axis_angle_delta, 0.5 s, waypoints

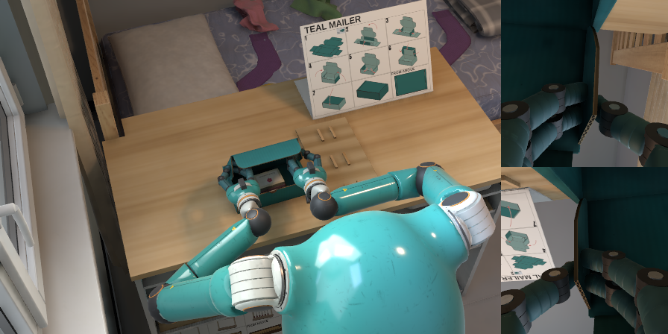R 526 -32 931, 98 -7 -21, 8 100 3, 0, tips 0 -9 146, 12 4 146, -12 6 146. L 532 163 934, 98 1 -20, -2 100 -3, 0, tips 0 9 145, 12 -4 144, -12 -7 146. Base. Camera -652 422 2374, 62 -16 -76, -29 -96 -3

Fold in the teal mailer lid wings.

right position: -0.5 0.1 -2.6; rotation: -0.06 -1.00 0.00 9.9; thumb: 0.0 2.5 -1.4; index: 0.0 -1.6 -0.8; middle: 0.0 -1.6 -0.8
left position: -0.5 0.0 -3.1; rotation: 0.01 -1.00 -0.02 9.7; thumb: 0.0 -2.2 -1.2; index: 0.0 1.5 -0.7; middle: 0.0 1.8 -0.9
base: 0.0 0.0 0.0
